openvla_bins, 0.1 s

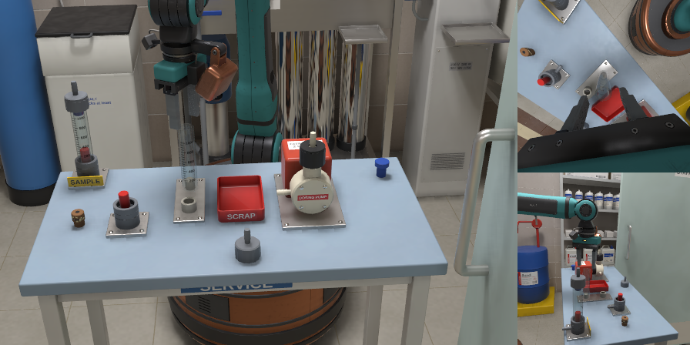R -143 -109 1347, 1 87 50, 48 -45 76, 56. Camera 1610, -2 -86 -50

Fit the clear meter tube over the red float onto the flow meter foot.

128 130 129 128 128 128 129
